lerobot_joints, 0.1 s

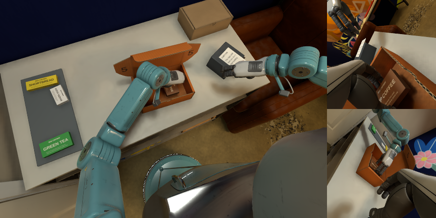R joints 28 74 -34 129 71 -43 -30, 432 -249 892, 35 -4 -94, 35 93 9, 35, tips 15 22 124, 21 72 126, 4 72 125. L joints 46 10 -50 88 46 -66 -44, 502 -36 798, 29 1 -96, -3 100 0, 53, tips 15 -8 124, 21 -75 125, 4 -75 126. Torso joints 272. Base. Camera 207 145 1454, 28 -17 -95, -30 -95 8
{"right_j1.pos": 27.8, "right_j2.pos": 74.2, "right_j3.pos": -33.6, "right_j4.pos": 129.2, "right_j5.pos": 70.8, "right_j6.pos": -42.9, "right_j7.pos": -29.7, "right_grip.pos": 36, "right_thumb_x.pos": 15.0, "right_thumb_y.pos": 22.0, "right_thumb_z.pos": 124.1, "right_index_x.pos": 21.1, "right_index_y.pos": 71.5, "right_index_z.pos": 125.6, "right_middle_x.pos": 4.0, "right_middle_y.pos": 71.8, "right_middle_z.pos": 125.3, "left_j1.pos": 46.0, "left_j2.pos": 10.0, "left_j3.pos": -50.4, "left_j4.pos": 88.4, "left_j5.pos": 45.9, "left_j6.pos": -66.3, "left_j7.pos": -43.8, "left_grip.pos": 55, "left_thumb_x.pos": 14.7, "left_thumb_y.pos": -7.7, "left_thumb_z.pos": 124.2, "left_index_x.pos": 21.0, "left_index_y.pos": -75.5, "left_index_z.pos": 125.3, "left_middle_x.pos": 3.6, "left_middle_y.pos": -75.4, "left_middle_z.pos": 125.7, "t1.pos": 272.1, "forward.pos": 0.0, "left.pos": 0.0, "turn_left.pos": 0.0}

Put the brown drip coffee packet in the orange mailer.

{"right_j1.pos": 27.8, "right_j2.pos": 74.2, "right_j3.pos": -33.6, "right_j4.pos": 129.2, "right_j5.pos": 70.8, "right_j6.pos": -42.9, "right_j7.pos": -29.7, "right_grip.pos": 36, "right_thumb_x.pos": 15.0, "right_thumb_y.pos": 22.5, "right_thumb_z.pos": 124.1, "right_index_x.pos": 21.0, "right_index_y.pos": 71.4, "right_index_z.pos": 125.2, "right_middle_x.pos": 3.9, "right_middle_y.pos": 72.1, "right_middle_z.pos": 125.5, "left_j1.pos": 44.4, "left_j2.pos": 9.9, "left_j3.pos": -51.0, "left_j4.pos": 85.7, "left_j5.pos": 45.5, "left_j6.pos": -62.9, "left_j7.pos": -45.8, "left_grip.pos": 40, "left_thumb_x.pos": 14.4, "left_thumb_y.pos": -20.6, "left_thumb_z.pos": 123.3, "left_index_x.pos": 20.3, "left_index_y.pos": -68.4, "left_index_z.pos": 124.4, "left_middle_x.pos": 3.9, "left_middle_y.pos": -69.4, "left_middle_z.pos": 124.4, "t1.pos": 272.1, "forward.pos": 0.0, "left.pos": 0.0, "turn_left.pos": 0.0}
